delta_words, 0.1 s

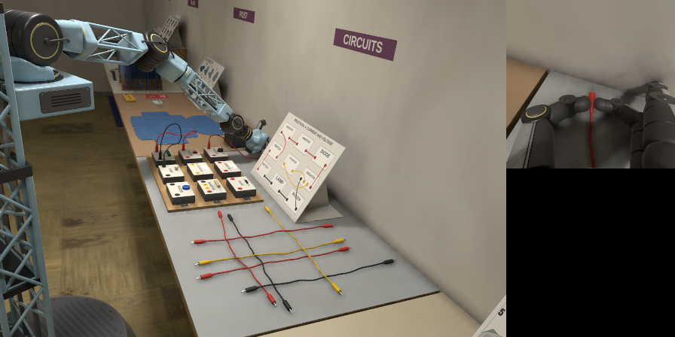R 158 701 1840, 75 57 33, 51 -17 -84, 4, tips 0 -12 158, 30 106 172, 0 15 159, -30 116 164. Base. Camera 712, 3 39 92, 100 -8 0

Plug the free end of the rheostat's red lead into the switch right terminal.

R left 9 up 20 near 3 tipaway 1 cw 2 tipleft 2 close 4t500515489i500502499m500477485r500492506 B500500500
